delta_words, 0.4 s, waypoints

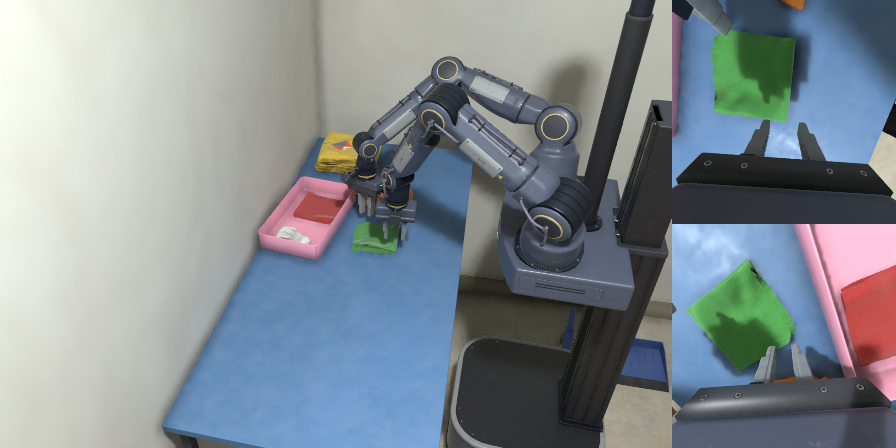R 62 1105 1529, 0 100 -10, -77 7 64, 22. L 138 1087 1380, -1 100 10, 99 2 -17, 39. Base. Camera 1159, -2 60 80, 100 3 0

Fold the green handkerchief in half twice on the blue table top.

R right 29 up 6 near 9 tipaway 1 ccw 9 tipleft 2 open 9 L right 0
